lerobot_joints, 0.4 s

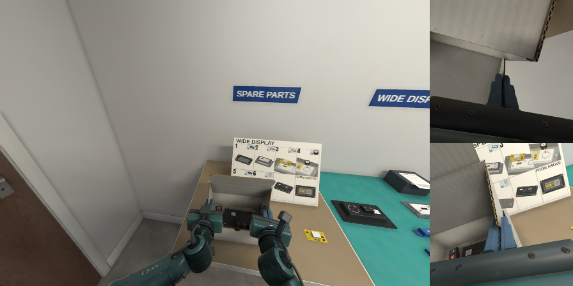R joints 3 12 -37 112 -44 -55 59, 507 -108 131, 96 -7 -27, -9 -99 -6, 2. L joints 15 24 -53 112 -41 -66 73, 504 105 128, 96 6 -27, -8 100 -4, 2. Torso joints 450. Base. Camera 119 16 605, 87 15 -47, 17 -98 0
{"right_j1.pos": 2.9, "right_j2.pos": 11.5, "right_j3.pos": -36.7, "right_j4.pos": 111.7, "right_j5.pos": -44.2, "right_j6.pos": -54.6, "right_j7.pos": 58.8, "right_grip.pos": 2, "left_j1.pos": 14.8, "left_j2.pos": 23.5, "left_j3.pos": -53.0, "left_j4.pos": 111.6, "left_j5.pos": -40.9, "left_j6.pos": -65.9, "left_j7.pos": 72.6, "left_grip.pos": 2, "t1.pos": 449.8, "forward.pos": 0.0, "left.pos": 0.0, "turn_left.pos": 0.0}

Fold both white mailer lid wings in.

{"right_j1.pos": -0.4, "right_j2.pos": 11.5, "right_j3.pos": -37.1, "right_j4.pos": 107.2, "right_j5.pos": -58.4, "right_j6.pos": -47.5, "right_j7.pos": 69.6, "right_grip.pos": 0, "left_j1.pos": 11.7, "left_j2.pos": 23.8, "left_j3.pos": -54.2, "left_j4.pos": 108.0, "left_j5.pos": -53.2, "left_j6.pos": -61.0, "left_j7.pos": 82.4, "left_grip.pos": 0, "t1.pos": 449.8, "forward.pos": 0.1, "left.pos": 0.1, "turn_left.pos": 0.0}
